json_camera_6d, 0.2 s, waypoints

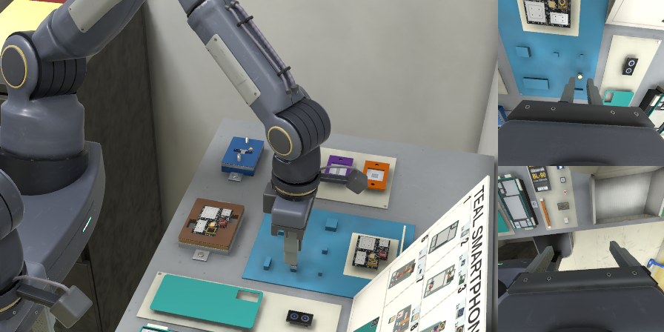R -232 216 791, 0 80 61, -28 58 -76, 110. L 67 128 1210, 0 80 60, -25 59 -77, 22. Base. Camera 879, 0 -80 -60
{"right": {"position": [-0.232, 0.216, 0.791], "rotation": [0.960, 0.168, -0.223, -0.279, 0.583, -0.763], "gripper": 0.110}, "left": {"position": [0.067, 0.128, 1.210], "rotation": [0.969, 0.146, -0.200, -0.247, 0.587, -0.771], "gripper": 0.022}, "base": [0.000, 0.000, 0.000]}

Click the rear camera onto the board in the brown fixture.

{"right": {"position": [-0.232, 0.216, 0.791], "rotation": [0.960, 0.167, -0.223, -0.279, 0.582, -0.764], "gripper": 0.110}, "left": {"position": [0.068, 0.134, 1.216], "rotation": [0.969, 0.145, -0.200, -0.247, 0.586, -0.772], "gripper": 0.022}, "base": [0.000, 0.000, 0.000]}
